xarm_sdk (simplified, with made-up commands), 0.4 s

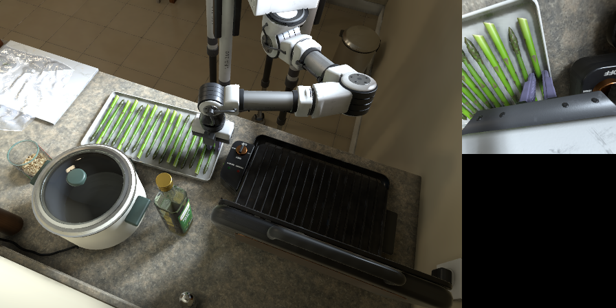R 522 -288 929, 1 1 -100, 50 87 1, 14. Base. Camera 1008 -377 1756, -47 14 -87, 24 97 3
arm.set_servo_cartesian([522.3, -287.6, 928.9, 179.5, 0.3, 150.2])
arm.set_gripper_position(111)
base.move(0.0, 0.0, 0.0)

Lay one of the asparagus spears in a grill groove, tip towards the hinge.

arm.set_servo_cartesian([522.5, -288.1, 929.0, 179.4, 0.3, 150.2])
arm.set_gripper_position(65)
base.move(-0.2, 0.0, 0.0)
